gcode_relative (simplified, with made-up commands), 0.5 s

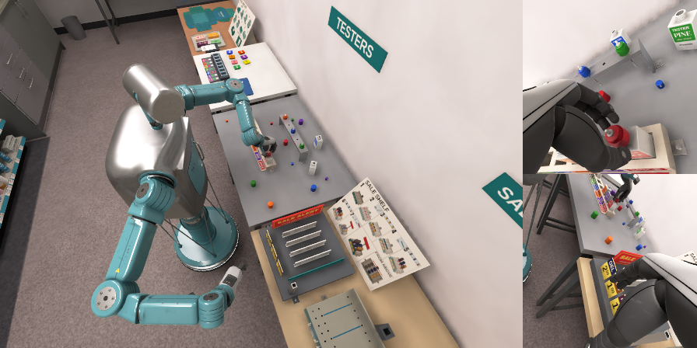R 280 -484 188, 0 0 -100, 50 86 0, 96, tips 15 -12 123, 21 106 124, 4 106 125. L 474 165 99, 0 0 -100, -75 -66 0, 35, tips 15 -22 124, 24 -72 125, 6 -72 125. Base. Camera 380 -660 1114, 3 56 -83, 100 -9 -2

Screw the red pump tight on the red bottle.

T2 G91 G1 X0.2 Y-0.2 Z-0.3 A-0.1 B-0.1 C-1.6 S24.0
T2 M100 (thumb) 0.0 -6.3 0.0
T2 M100 (index) 0.0 4.5 0.1
T2 M100 (middle) 0.8 6.4 0.1
